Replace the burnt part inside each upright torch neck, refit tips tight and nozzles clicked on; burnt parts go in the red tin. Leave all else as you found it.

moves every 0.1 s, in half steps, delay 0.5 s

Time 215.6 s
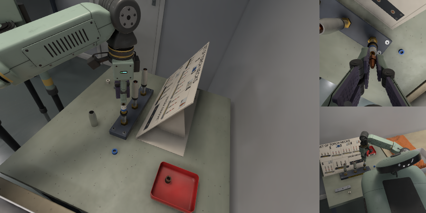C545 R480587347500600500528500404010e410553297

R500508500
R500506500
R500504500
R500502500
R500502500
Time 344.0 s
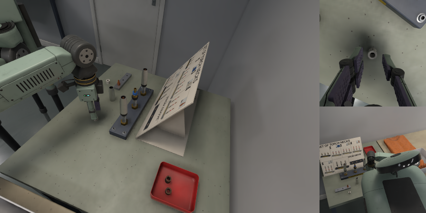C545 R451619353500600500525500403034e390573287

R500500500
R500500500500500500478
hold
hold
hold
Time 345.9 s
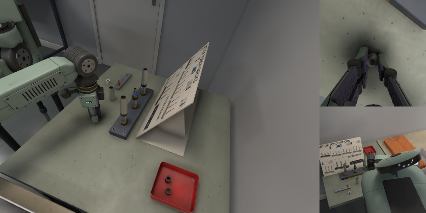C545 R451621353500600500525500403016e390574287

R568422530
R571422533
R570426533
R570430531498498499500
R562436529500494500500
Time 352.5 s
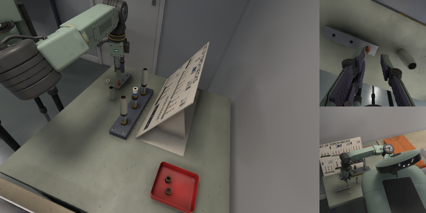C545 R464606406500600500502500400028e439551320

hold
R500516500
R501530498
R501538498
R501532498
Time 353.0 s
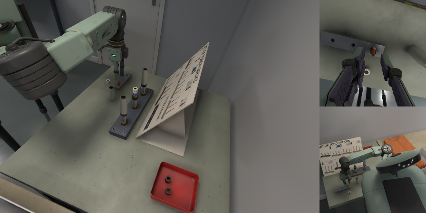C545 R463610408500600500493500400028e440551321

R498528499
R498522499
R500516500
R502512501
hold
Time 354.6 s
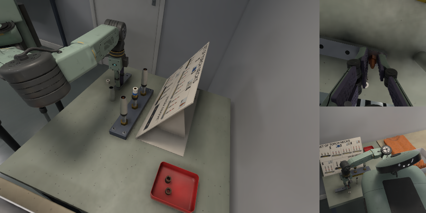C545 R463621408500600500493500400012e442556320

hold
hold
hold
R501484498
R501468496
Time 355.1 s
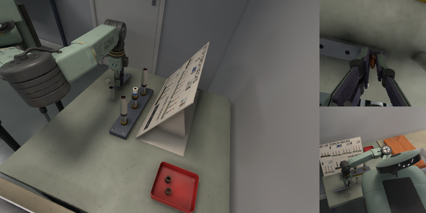C545 R463621408500600500493500400011e442556320

R508448486500494500500
R519436472500488500500
R531428451500482500500
R542428435500478500500
R549428427500476500500
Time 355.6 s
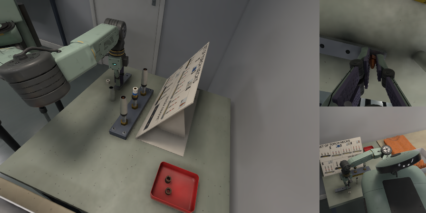C545 R463618407500600500493500400010e441555320

R549432425500476500500
R549432425498474499500
R549434427498474499500
R545438432498474499500
R541446437498474499500
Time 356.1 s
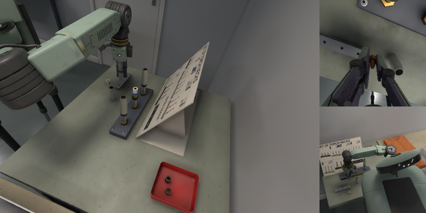C545 R472600394500600501509501400010e433553313

R535462446498474499500
R529480457498476499500
R519500472498480499500
R510512486498484499500
R504512495
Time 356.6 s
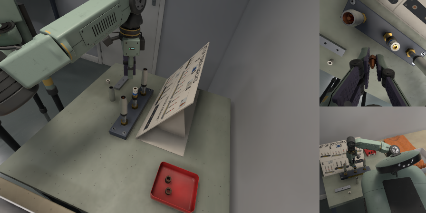C545 R483583376500600501531501405010e429553310

hold
hold
hold
R500508500e492492498
R500518500e488488497
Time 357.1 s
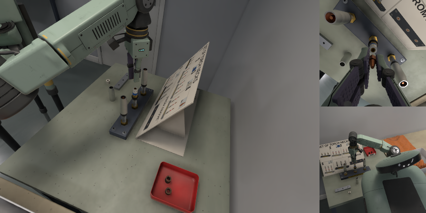C545 R488582370500600500546500411010e430555309

R500522500e487488494
R500520500e489490495
R500516500e493496496
R500514500
R500510500
R500508500
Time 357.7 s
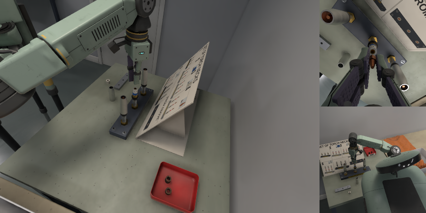C545 R487586370500600500546500411010e428553308

R500508500
R501508498
R501506498
R500506500
hold
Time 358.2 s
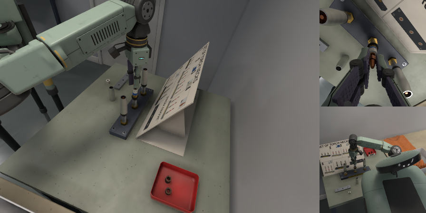C545 R487589370500600500546500411010e427553307

R500504500
hold
R500502500
hold
hold
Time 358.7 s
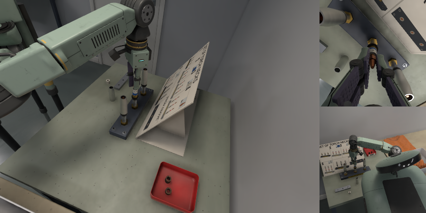C545 R488591369500600500546500411010e427554307

R500502500500542500500
R500502500500586500500
R500502500500608500500
R500502500500608500500e479458506
R500502500500608500500
R500502500500608500500e493488502
R500502500500610500500e499502498
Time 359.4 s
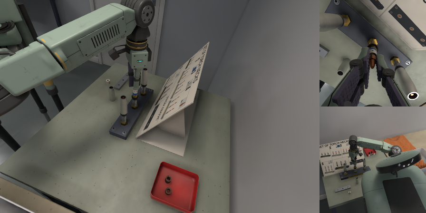C545 R488591369500600500519500402010e426551307

R500502500500610500500e503508497
R500502500500610500500e497500497
R502502501500610500500e501504498
R502502501500608500500e498500499
R500502500500608500500e501506498
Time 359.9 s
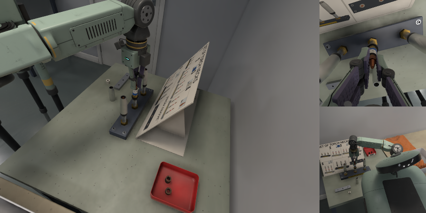C545 R487591370500600500430500428010e423545308

R501502498500610500500e498500499
R501502498500608500500e501504498
R501502498500610500500e498498499
R501502498500610500500e502504499
R501502498500610500500e500500500
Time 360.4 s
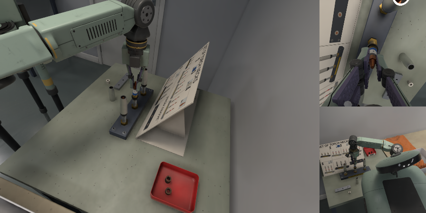C545 R487591370500600500402500518010e423545308

R501504498500608500500e502506499
R501504498500610500500e500500500
R501504498500608500500e502504499
R501504498500610500500
R501504498500608500500e500502500
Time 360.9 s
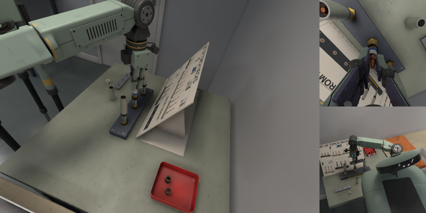C545 R488591370500600500459500591010e423545308

R499504498500610500500e498500499
R498504499500608500500e503508497
R498504499500608500500e498498499
R498504499502608501500e502506499
R498504499501608502500e498496501
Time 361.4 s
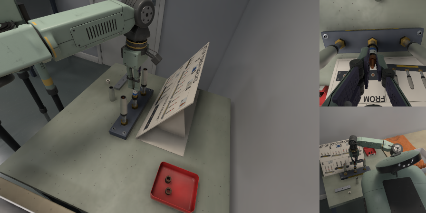C545 R488591370500600500553500585010e423544309

R498504499501602502500
R498504499500566500500
R498504499500528500500
hold
hold
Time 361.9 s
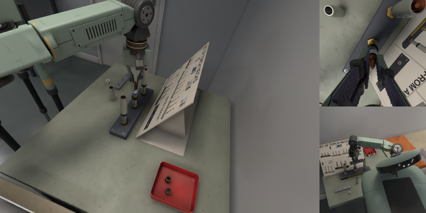C545 R488591370500600500600500505010e423544309

R498504499499498502510
hold
R500502500500498500500
hold
R499498502500492500500
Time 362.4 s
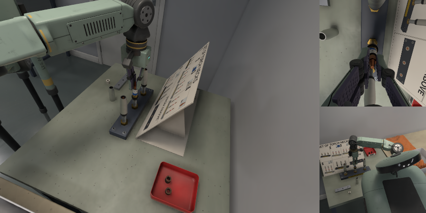C545 R488591370500600500597500474010e421541309

R500500500500454500500e510524493
R500500500500414500500
R500500500500392500500
R500500500500388500500
R500500500500386500500e521546494
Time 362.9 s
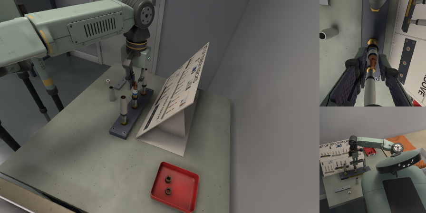C545 R487591370500600500597500477021e421541309

R500500500500386500500e518536497
R500502500500386500500e506512500
R500500500500386500500
R500500500500386500500e498496499
R502500501500384500500
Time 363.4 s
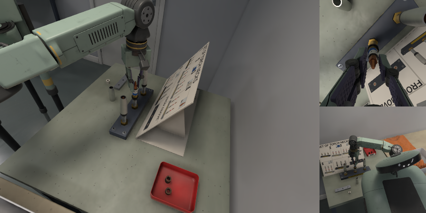C545 R487591370500600500573500568021e426552307

R500500500501386498500e498496499
R499500502501388498500e498500499
R500500500500388500500e496492501
R500500500500386500500e501498502
R500498500500388500500e501504498
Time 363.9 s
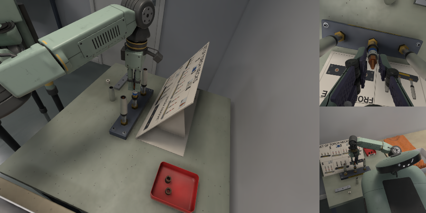C545 R488591369500600500491500600021e427554307

R500498500500388500500e497500497
R500500500500386500500
R500500500500388500500e498498499
R500500500500388500500e500500500
R500500500500388500500e494488500
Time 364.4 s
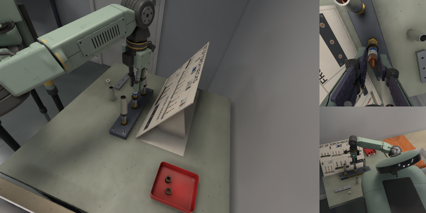C545 R488591370500600500411500546020e427554307

R500500500500386500500
R501500498500386500500e498498499
R500500500501388498500e498500499
R500500500500384500500e502502501
R500500500500388500500e500500500
